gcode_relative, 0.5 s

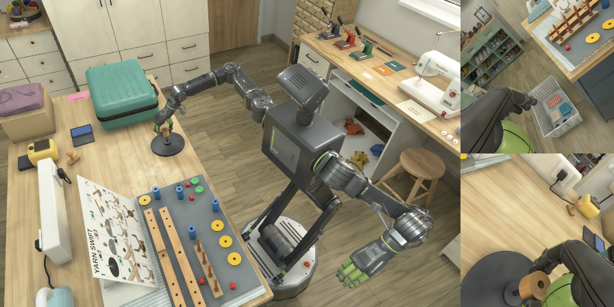R 380 -565 82, -2 -3 -100, 99 -11 -1, 30, tips 16 23 125, 24 69 125, 6 68 125, -10 43 56, -22 42 51. L 200 474 206, 0 1 -100, -98 17 0, 96, tips 15 12 123, 21 -106 124, 4 -106 125, -13 -107 122, -28 -104 102. Base. Camera 752 596 1150, -38 -58 -72, -83 55 0

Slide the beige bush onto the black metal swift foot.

T1 G91 G1 X0.3 Y-0.1 Z-11.9 A0.0 B0.0 C0.0 S15.0
